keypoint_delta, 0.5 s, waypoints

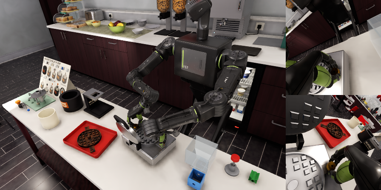R -102 744 827, 1 100 0, -100 1 10, 16, tips 12 31 124, 24 64 125, 5 61 124, -10 43 56, -22 42 51. L 38 741 676, 1 100 0, -31 0 -95, 16, tips 21 -32 124, 24 -63 125, 5 -63 125, -10 -42 56, -22 -41 51. Base. Camera 1626, -4 54 84, 100 8 0

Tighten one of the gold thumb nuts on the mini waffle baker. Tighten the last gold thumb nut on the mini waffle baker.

R500501497518500498481501502t502487500i500513500m500513500r500498502l501499501 L499499500495500481507500518t498514500i499487500m500487500r500502502l500500502 B500500500
